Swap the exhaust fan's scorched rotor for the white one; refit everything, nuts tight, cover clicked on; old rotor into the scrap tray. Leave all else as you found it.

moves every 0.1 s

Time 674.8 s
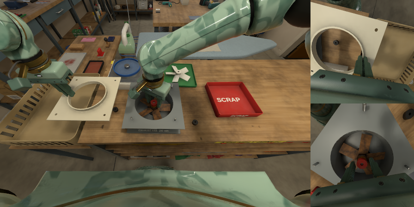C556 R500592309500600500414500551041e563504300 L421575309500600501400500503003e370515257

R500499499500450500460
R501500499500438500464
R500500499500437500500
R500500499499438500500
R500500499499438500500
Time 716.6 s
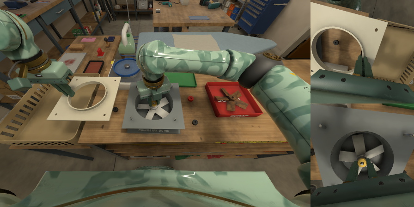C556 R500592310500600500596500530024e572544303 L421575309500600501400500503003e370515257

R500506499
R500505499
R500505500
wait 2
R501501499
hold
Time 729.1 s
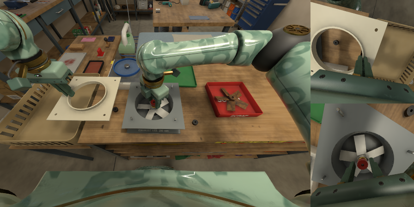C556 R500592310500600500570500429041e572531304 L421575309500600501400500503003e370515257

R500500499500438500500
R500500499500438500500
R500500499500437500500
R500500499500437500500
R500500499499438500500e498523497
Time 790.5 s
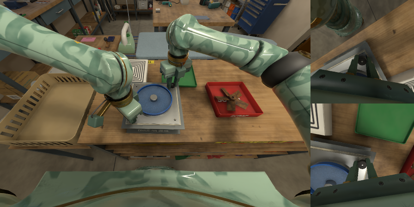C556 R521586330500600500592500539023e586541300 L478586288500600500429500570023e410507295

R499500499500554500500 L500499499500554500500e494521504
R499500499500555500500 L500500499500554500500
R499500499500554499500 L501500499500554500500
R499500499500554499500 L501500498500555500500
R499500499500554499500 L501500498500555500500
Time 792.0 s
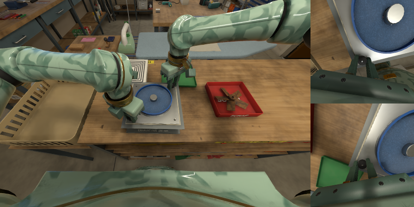C556 R521586329500600499418499443023e584514299 L478586289500600500585500448023e407536298

R499500500500498500500 L499500500500498500500
hold
hold
hold
hold
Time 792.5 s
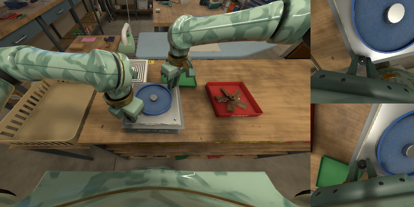C556 R521586329500600499419500442023e584514299 L478586289500600500586500448023e407536299

R499500500501519500500
R499500500501539500500
R499500500501549500500
R500500500501547500500
R500500500500498500500 L500500500500500500500
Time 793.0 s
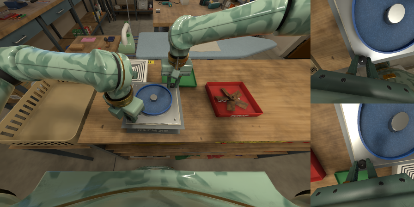C556 R521586329500600500400500500023e583509299 L478586289500600500586500449023e407536299

hold
hold
hold
hold
R500500500500512500500 L500500500500514500500
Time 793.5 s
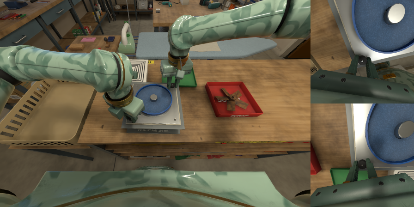C556 R521586329500600500402500481023e583511299 L478586289500600500586500449023e407536299

R500500500501524500500 L500500500500525500500
R500500500501521500500 L500500500500521500500
hold
hold
hold
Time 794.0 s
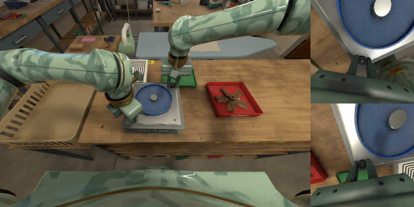C556 R521586329500600500400500503023e583509298 L478586289500600500572500431023e407538298

R500500500500515500500 L499500500500515500500
R500500500500526500500 L499500500500526500500
R500500500500522499500 L499500500500522500500
R501500500500510499517 L500500500500511500517
hold
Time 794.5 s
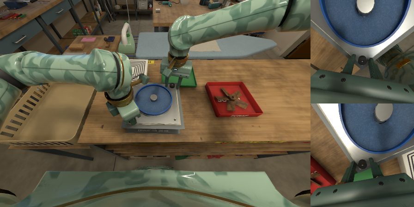C556 R521586329500600500404500527040e581506298 L478586289500600500553500415038e407540298

R500499500
R500499500500501500500
hold
hold
hold
R500483499 L500484499
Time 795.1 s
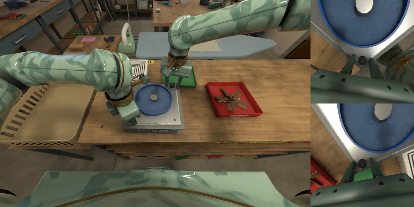C556 R521586329500600500404500528040e581506298 L478586289500600500551500414040e407540298

R502468498 L499470502500499500512
R518465493 L496469519500493500500
R536473487 L492478537500487500500
R549483484 L490488550500484500500e492496496
R554490482 L489495554500484500500e496503498
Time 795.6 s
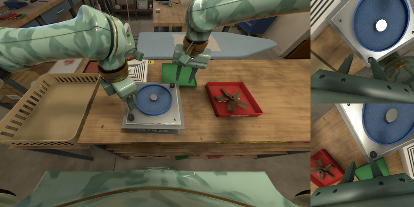C556 R533572325500600501404500528040e594498289 L476574302500600500564500423052e404531297

R555493481499500500500 L488499555500484501500
R555493482 L488500555501484501500
R555495482 L488501555501483500500
R552498482 L489501555501483500500
R541502485 L489502556501484500500
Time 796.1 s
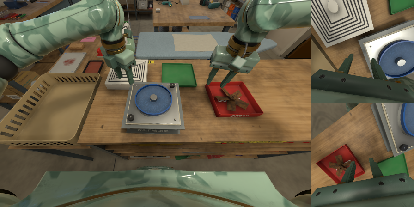C556 R561569316499600501404499528040e618502272 L470574331500600499583499445052e407532298

R529506490 L489503556501484501500
R515505495 L488507555501484501500
R506502498 L488510555501484501500
L489514553502484500500
L490517549502484500500
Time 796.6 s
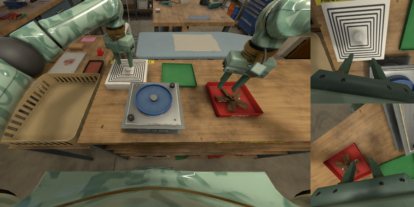C556 R569571313500600500404500528040e623505266 L465578359500600499596499471052e421534303

L492519537501487501500
L495517524501491501500
L498511512502495501500
hold
hold
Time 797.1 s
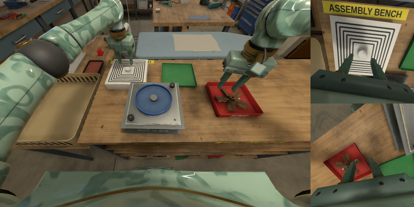C556 R569571313500600500404500528040e623505266 L463584371500600500599500485052e432536305

hold
L500509499
L500518499
L500521499
L500519499
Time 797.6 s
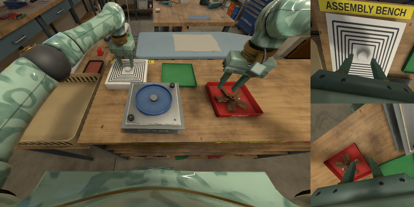C556 R569571313500600500404500528040e623505266 L463590371500600500599500485052e432539305

L500516499
L500513499
L500507499
hold
L500500499
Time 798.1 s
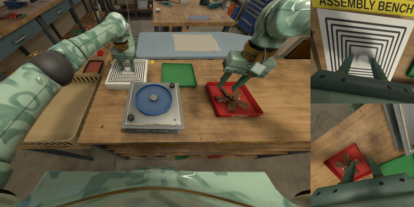C556 R569571313500600500404500528040e623505266 L463596371500600500599500485052e432542305

hold
L500500500500500500460
L500500500500500500460
L500500500500500500460
L500500499500500500490
L500500500500500500490
L500500500500500500490
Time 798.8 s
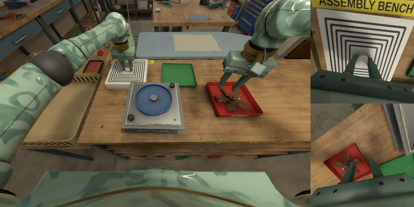C556 R569571313500600500404500528040e623505266 L463596371500600500599500485033e432542305

hold
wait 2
L500489499
L500475499
L500458500
L500447500
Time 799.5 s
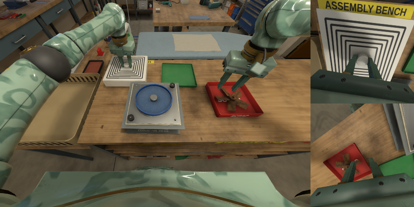C556 R569571313500600500404500528040e623505266 L463587370500600500599500485033e432538305

L500441499
L502443496
L511457482500500499500e489475498
L522473466e476486495
L527487454e473493495
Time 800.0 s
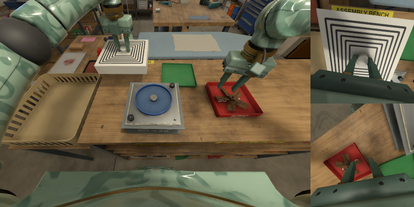C556 R569571313500600500404500528040e623505266 L467563364500600501599500485033e428525305

L530495450499500500500
L532499448
L532499448
L531500448
L531500448
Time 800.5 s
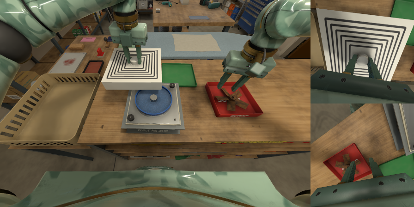C556 R569571313500600500404500528040e623505266 L482562338500600501599500485033e421522303

L532500449
L532501449
L531505449
L528510453
L519518468
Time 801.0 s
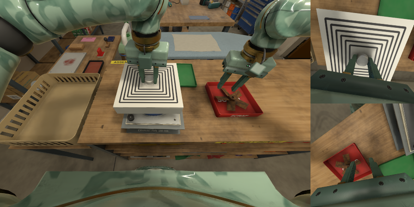C556 R569571313500600500404500528040e623505266 L497565313500600501599500485033e426518304

L509522485
L502516496
L500506499
hold
hold
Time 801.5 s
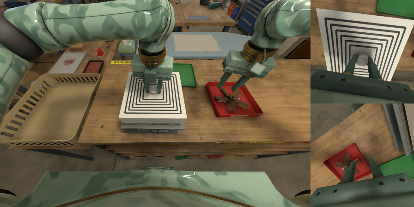C556 R569571313500600500404500528040e623505266 L500571309500600500599500485033e428522304

L501505499
L501511498
L500509498500501500500
hold
hold
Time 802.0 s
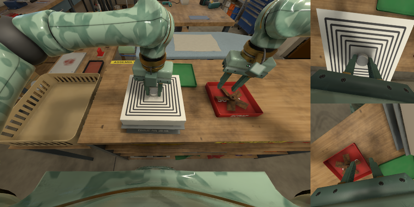C556 R569571313500600500404500528040e623505266 L500574309500600500599500484033e428525305

hold
L500502499
L499505499
L499508499
L499507500
L500504500
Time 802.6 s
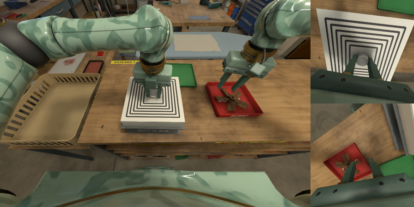C556 R569571313500600500404500528040e623505266 L500577309500600500599500484033e427527305

hold
hold
L500505499
L500508499
L500511499
L500514499
